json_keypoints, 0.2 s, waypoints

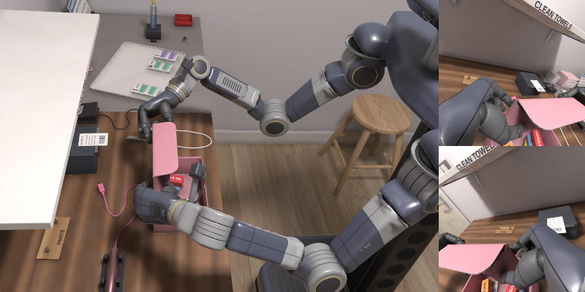R 642 -74 151, -1 87 -50, 100 1 -1, 16, tips 14 18 124, 16 55 126, 7 43 75, -10 40 66, -21 39 59. L 640 85 152, 0 -87 -50, -100 0 0, 19, tips 15 -17 124, 16 -58 126, 7 -44 74, -10 -40 66, -21 -39 60. Base. Camera 622 748 904, -13 -72 -68, -99 9 10
{"right": {"points": [643.0, -178.0, 210.7, 623.5, -74.2, 150.9, 659.7, -73.8, 150.7], "thumb": [14.4, 18.1, 124.3], "index": [16.3, 55.2, 126.4], "middle": [6.5, 43.3, 74.8], "ring": [-9.7, 40.5, 65.7], "little": [-21.1, 38.7, 59.4]}, "left": {"points": [639.4, 189.0, 211.9, 620.4, 84.8, 152.2, 659.4, 85.0, 152.2], "thumb": [14.8, -17.1, 123.9], "index": [15.7, -58.4, 125.5], "middle": [6.6, -43.7, 74.3], "ring": [-9.9, -40.3, 66.3], "little": [-21.4, -38.7, 59.9]}, "base": [0.0, 0.0, 0.000]}

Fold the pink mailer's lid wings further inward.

{"right": {"points": [643.4, -175.8, 210.9, 630.7, -71.9, 151.1, 653.5, -71.7, 150.9], "thumb": [15.4, 30.1, 122.3], "index": [17.3, 48.2, 122.4], "middle": [6.5, 43.3, 71.8], "ring": [-9.7, 40.5, 63.7], "little": [-21.2, 39.7, 57.4]}, "left": {"points": [639.7, 188.0, 212.1, 622.0, 83.8, 152.4, 658.7, 84.0, 152.4], "thumb": [15.4, -17.2, 124.0], "index": [15.7, -53.4, 125.5], "middle": [6.6, -43.7, 74.5], "ring": [-9.9, -40.3, 65.7], "little": [-21.2, -38.6, 60.0]}}
